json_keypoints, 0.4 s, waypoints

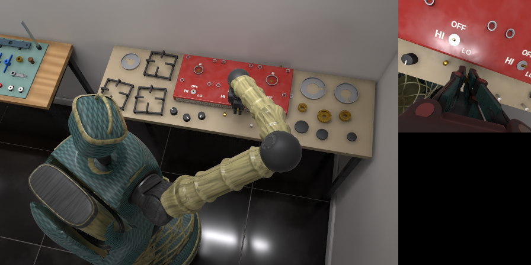R 600 -160 912, 0 0 -100, 50 -86 0, 8. Base. Camera -60 -636 2482, 27 31 -91, 63 -77 -8
{"arm": {"points": [600.1, -160.1, 1032.5, 593.4, -148.1, 912.4, 607.5, -172.4, 912.5]}, "base": [0.0, 0.0, 0.000]}

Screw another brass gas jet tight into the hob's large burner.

{"arm": {"points": [643.1, -164.4, 1082.5, 631.4, -157.8, 962.5, 654.0, -171.1, 962.4]}}
